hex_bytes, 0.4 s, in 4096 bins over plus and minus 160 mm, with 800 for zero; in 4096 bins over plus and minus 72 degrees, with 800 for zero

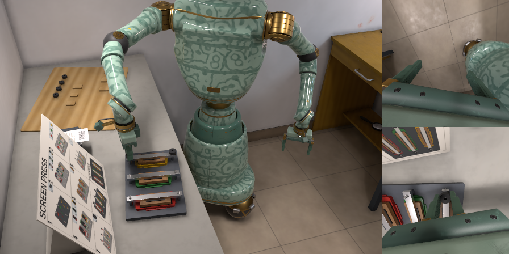R -216 883 981, 0 100 0, -34 0 94, 25. L 512 1217 1379, 0 100 -1, -97 0 24, 110. Base. Camera 1744, 0 61 79, 100 0 0

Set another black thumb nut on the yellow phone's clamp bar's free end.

8008008008017FFB9FA3B800800800800800800000800800800
